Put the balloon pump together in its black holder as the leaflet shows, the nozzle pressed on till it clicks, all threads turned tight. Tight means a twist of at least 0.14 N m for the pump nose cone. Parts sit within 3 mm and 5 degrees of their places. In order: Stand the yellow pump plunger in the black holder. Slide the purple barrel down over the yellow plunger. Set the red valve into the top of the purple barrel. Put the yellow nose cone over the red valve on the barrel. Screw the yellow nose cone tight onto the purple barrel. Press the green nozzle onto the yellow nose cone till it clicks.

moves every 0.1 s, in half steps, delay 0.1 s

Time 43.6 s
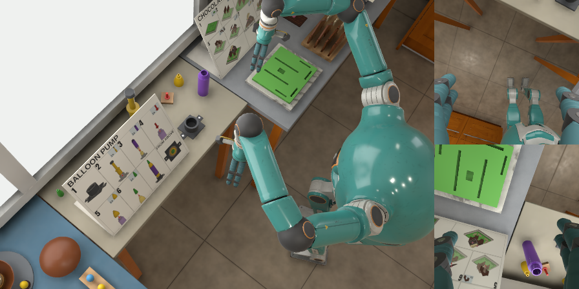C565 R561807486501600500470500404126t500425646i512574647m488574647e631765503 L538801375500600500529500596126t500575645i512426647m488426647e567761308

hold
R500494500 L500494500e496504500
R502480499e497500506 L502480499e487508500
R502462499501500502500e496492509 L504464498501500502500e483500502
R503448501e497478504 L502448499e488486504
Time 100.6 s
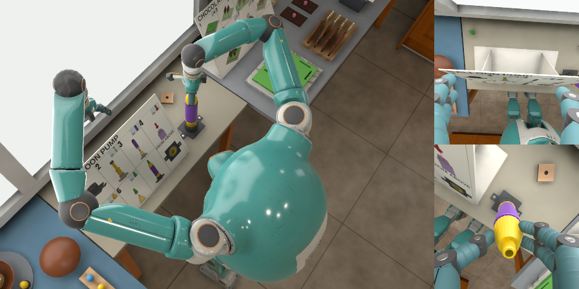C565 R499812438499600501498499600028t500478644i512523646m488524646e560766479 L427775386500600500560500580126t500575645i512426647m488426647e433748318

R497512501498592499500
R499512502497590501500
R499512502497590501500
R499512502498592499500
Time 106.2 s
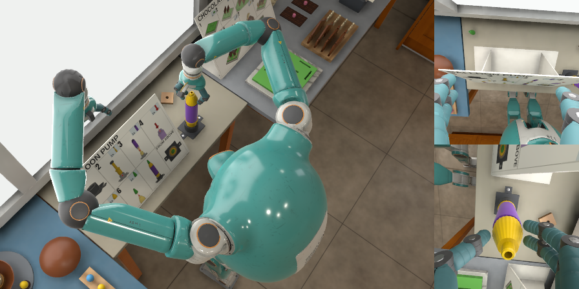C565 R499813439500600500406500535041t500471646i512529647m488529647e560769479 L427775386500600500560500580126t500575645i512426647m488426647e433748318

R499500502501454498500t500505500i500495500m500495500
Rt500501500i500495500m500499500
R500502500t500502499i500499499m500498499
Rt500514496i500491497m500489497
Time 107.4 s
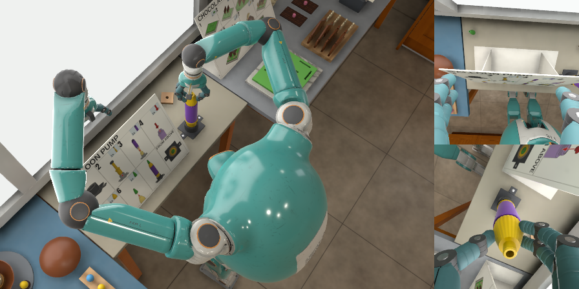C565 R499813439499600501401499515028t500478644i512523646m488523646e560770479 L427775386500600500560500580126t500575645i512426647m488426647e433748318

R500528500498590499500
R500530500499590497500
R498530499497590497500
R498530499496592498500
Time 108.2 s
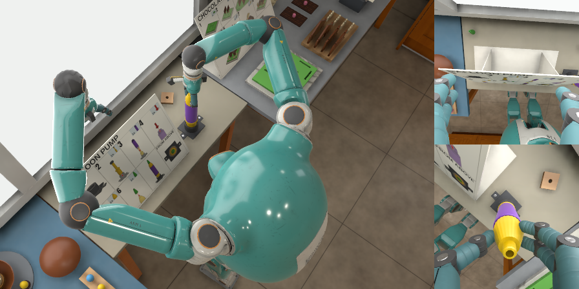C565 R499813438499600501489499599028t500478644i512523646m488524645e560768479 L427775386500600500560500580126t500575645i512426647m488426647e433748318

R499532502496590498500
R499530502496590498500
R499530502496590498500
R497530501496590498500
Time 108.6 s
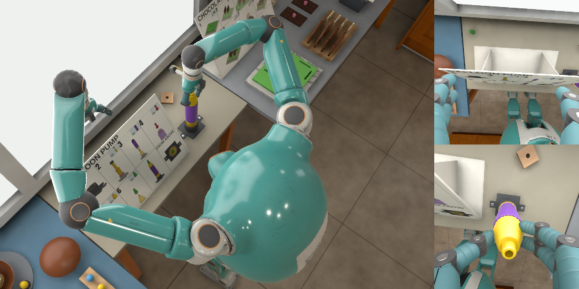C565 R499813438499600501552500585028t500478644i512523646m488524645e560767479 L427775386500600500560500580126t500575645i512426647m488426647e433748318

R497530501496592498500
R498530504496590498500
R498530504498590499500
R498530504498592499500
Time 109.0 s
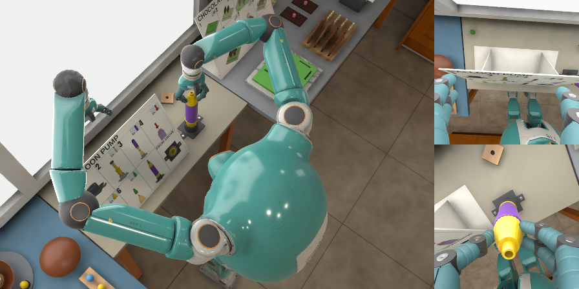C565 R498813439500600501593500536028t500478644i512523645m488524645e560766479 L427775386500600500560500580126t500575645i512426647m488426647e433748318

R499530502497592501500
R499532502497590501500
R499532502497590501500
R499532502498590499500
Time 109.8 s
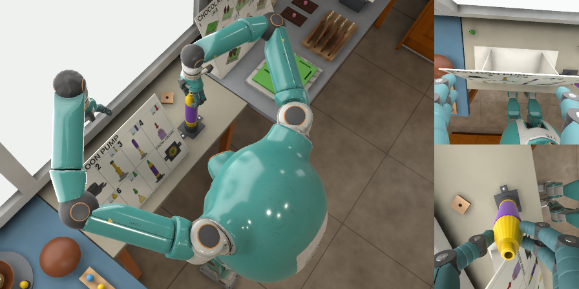C565 R498813439499600500558501418028t500478644i512523645m488523645e561764478 L427775386500600500560500580126t500575645i512426647m488426647e433748318

R501530503499590497500
R501532503501592498500
R501532503500592500500
R501532503498592499500
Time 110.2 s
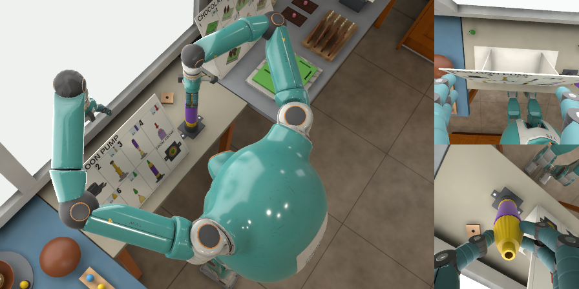C565 R499813439500600500495500400028t500478644i512523645m488523645e562762478 L427775386500600500560500580126t500575645i512426647m488426647e433748318

R501532503499586497500
R502532501499574497500
R500532500501556498500
R499532502501530498500
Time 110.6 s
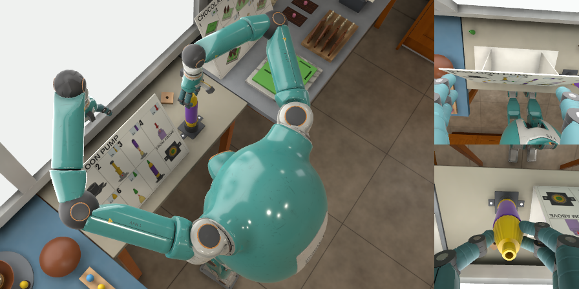C565 R499813439499600500442500418028t500478644i512523645m488523645e563761478 L427775386500600500560500580126t500575645i512426647m488426647e433748318

R499532502499510497500
hold
hold
R499518502t500521491i500483495m500483495 L494496500500502500500t500493500i500507500m500507500
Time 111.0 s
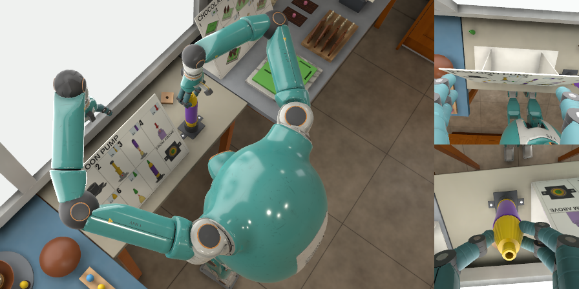C565 R499813439499600500437500423028t500478644i512523645m488523645e563761478 L427775386500600500560500580126t500575645i512426647m488426647e433748318

R501508503t500504499i500497500m500497500 L488490497502504501500t500488500i500512500m500512500e504488491
R499504502t500499500i500501500m500501500 L482494492504506502500t500489500i500511500m500511500e503486482
R499498502t500498500i500502500m500502500 L479502487503508503500t500491500i500511500m500511500e501492477
R500488500t500497500i500503500m500503500 L473516482503510503500t500493500i500511500m500511500e500494470
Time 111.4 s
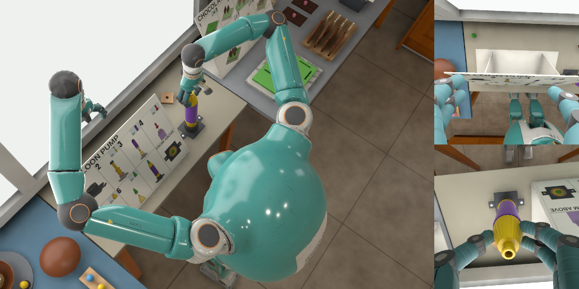C565 R499813439500600500436500423032t500475644i512525646m488525646e562761478 L424773385499600501563499578108t500563646i512438647m488438647e434746316

R500472500t500494500i500506500m500506500 L465528481506512502500t500494500i500511500m500511500e497498464
R500454500t500492501i500507501m500507501 L461542480507514503500t500494500i500511500m500511500
R499444502 L461554480507516505500t500494500i500511500m500511500
R502446516t500496501 L460560481507518505500t500493500i500511500m500511500
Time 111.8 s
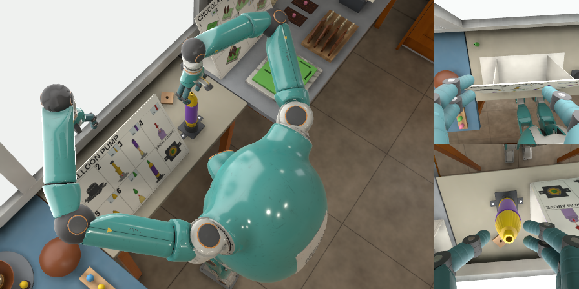C565 R499805439500600500436500423045t500469645i512531646m488531646e563758477 L417780380497600506570498572087t500555646i512452647m488452647e433747309

R510460534i500502500m500502500 L462562482507516505500t500492500i500511500m500511500
R518484561 L464562483507516505500t500491500i500512500m500512500
R525506586t500499500 L464562483507516505500t500491500i500512500m500512500
R529524598 L465564486507516505500t500491500i500512500m500512500
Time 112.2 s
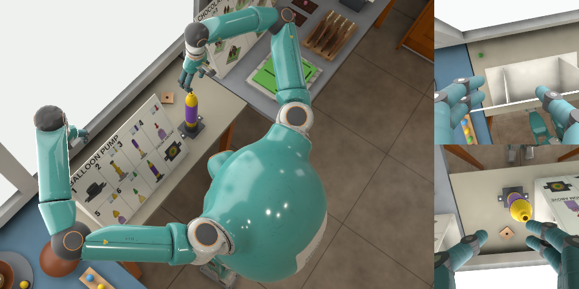C565 R502798449500600500436500423050t500466646i512533646m488533647e567755477 L409792377494599512578497562064t500546646i512465647m488465647e431753301

R529536598 L465566486507516505500t500491500i500506500m500506500
R528542596 L467564486507516505500t500489500i500505500m500505500
R528540596 L467564484507516505500t500488500
R527534587 L469564487506516502500t500495499i500505499m500505499
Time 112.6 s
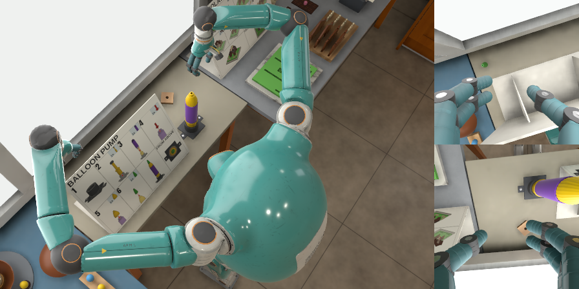C565 R508805470500600499436499423050t500466645i512533646m488534647e579759479 L402806374492598518585497552043t500534646i512474647m488474647e430760294

R521526574e529504499 L469566487505514504500t500483495i500514496m500514496
R515518554503500499500 L469566487507514505500t500497500i500499500m500499500
R510508534 L469566485507516505500i500496501m500496501
R505506515 L469566485507516505500
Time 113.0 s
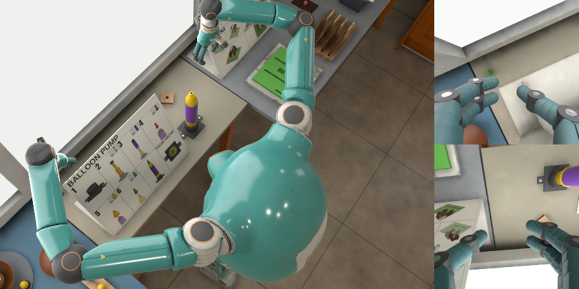C565 R512810484500600500436500423051t500466645i512533646m488534647e586761479 L395819371492597523591498542026t500523644i512480646m488480646e429766289

L470566488507514505500
R500502500 L470566488507514503500
L472564489506514502500
L476556490505512504500
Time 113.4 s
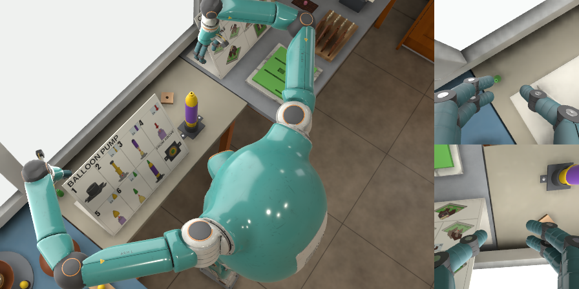C565 R512810485500600500436500423051t500466645i512533646m488534647e586761479 L389833369492595529595498531034t500526646i512476647m488476647e429773286

L482548492505512504500
L485542494505510504500
L488534497
L493528497502502501500
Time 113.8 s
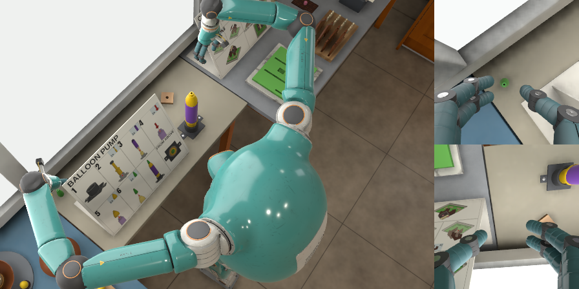C565 R512810485500600500436500423051t500466645i512533646m488534647e586761479 L385843367492594533597500524034t500526646i512476647m488476647e429778285

L498520499500502500500
L500512500500502500500
hold
hold
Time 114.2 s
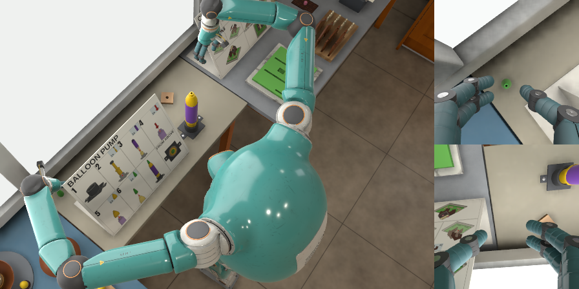C565 R512810485500600500436500423051t500466645i512533646m488534647e586761479 L384847367492594533597500522034t500526646i512476647m488476647e429780285

hold
L502512501
L504524502
L504538502
L504546502
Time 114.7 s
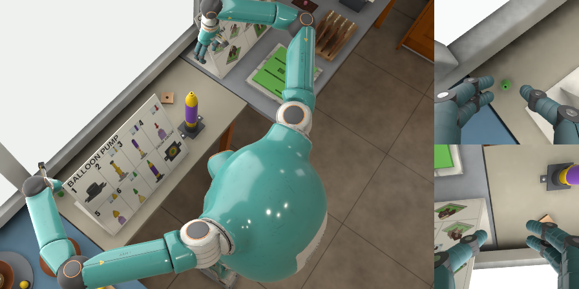C565 R512810485500600500436500423051t500466645i512533646m488534647e586761479 L385850367492594533597500523034t500526646i512476647m488476647e429782285

L502548501
L500544500t500495500i500504500m500504500
L500532500t500494500i500505500m500505500
L500522500t500494500i500505500m500505500
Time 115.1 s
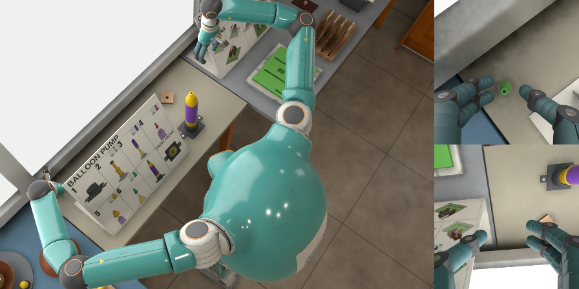C565 R512810485500600500436500423051t500466645i512533646m488534647e586761479 L385860367492594533597500523030t500524646i512477647m488477647e429786286

L500512500t500494500i500505500m500505500
Lt500494500i500505500m500505500
Lt500494500i500505500m500505500
Lt500494500i500505500m500505500
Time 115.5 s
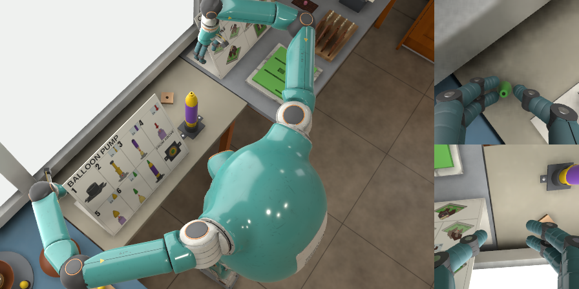C565 R512810485500600500436500423051t500466645i512533646m488534647e586761479 L385862368492594533597500523016t500516646i512483647m488483647e429787287

Lt500494500i500505500m500505500
Lt500499500i500506500m500501500
Lt500496498i500503499m500503499
Lt500491495i500506497m500507497
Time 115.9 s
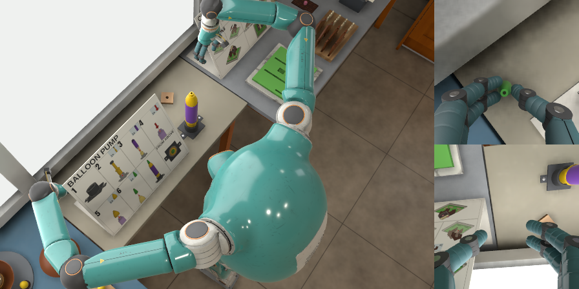C565 R512810485500600500436500423051t500466645i512533646m488534647e586761479 L385862367492594533597500523011t500514647i512486647m488485647e429787287

Lt500488495i500506497m500508497
Lt500490496
L500498500i500507497
L500488500m500508497
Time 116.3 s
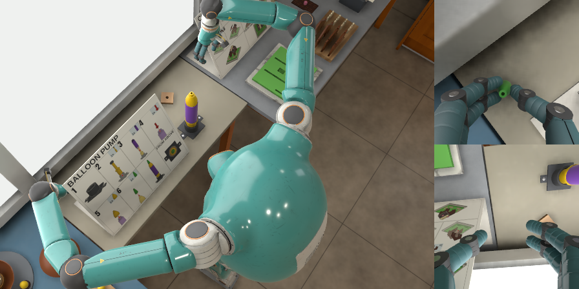C565 R512810485500600500436500423051t500466645i512533646m488534647e586761479 L385862367492594533597500523009t500512645i512487647m488486647e429787287

L500472500
L501450503
L505432504
L511414511
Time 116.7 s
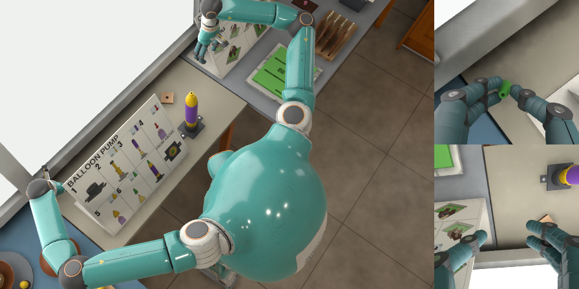C565 R512810485500600500436501423051t500466645i512533646m488534647e586761479 L385854368492594533597500523008t500512645i512487647m488487647e429785286

L519406517e501452498
L528402522
L534406527
L543410533
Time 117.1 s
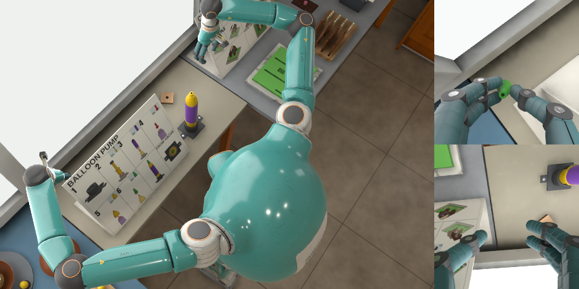C565 R512810485500600500436500423051t500466645i512533646m488534647e586761479 L390834371492594533597500523008t500512645i512487647m488487647e429776285

L549416538
L556422543
L561428547
L566436549
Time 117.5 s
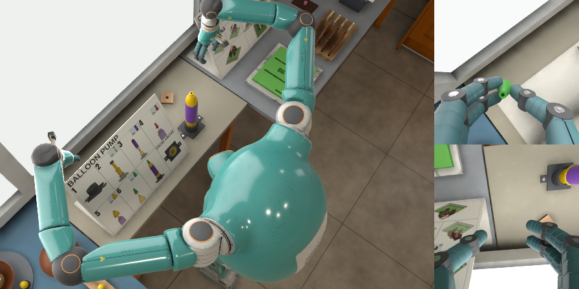C565 R512810485500600500436501423051t500466645i512533646m488534647e586761479 L399818378492594533597500523008t500512645i512487647m488487647e429769288

L570438551
L572444551
L577448555e501468544
L578454556
